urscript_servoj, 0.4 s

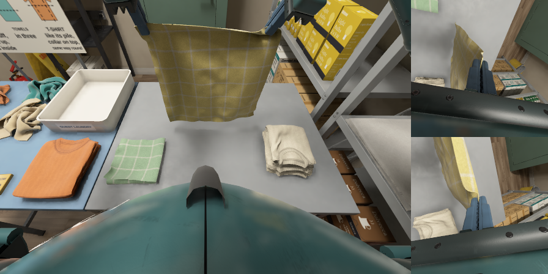R joints 84 36 -49 97 72 -100 -39, 550 -156 1190, 47 23 -85, 88 -5 48, 2. L joints 100 33 -70 87 83 -99 -37, 551 146 1189, 35 -8 -93, 94 1 35, 2. Torso joints 426. Base. Head 0 53. Camera 104 0 1346, 61 0 -79, 0 -100 0
servoj([1.4590, 0.6197, -0.8578, 1.6915, 1.2491, -1.7403, -0.6749]) # right
rq_move(251) # right
servoj([1.7392, 0.5706, -1.2262, 1.5171, 1.4506, -1.7361, -0.6477]) # left
rq_move(251) # left
set_torso([0.426])
set_base([0.000, 0.000, 0.0000])
set_head([0.0002, 0.9187])

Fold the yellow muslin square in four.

servoj([1.4427, 0.6290, -0.8670, 1.7167, 1.2526, -1.7547, -0.6629]) # right
rq_move(255) # right
servoj([1.7120, 0.5915, -1.2205, 1.5577, 1.4583, -1.7221, -0.6309]) # left
rq_move(255) # left
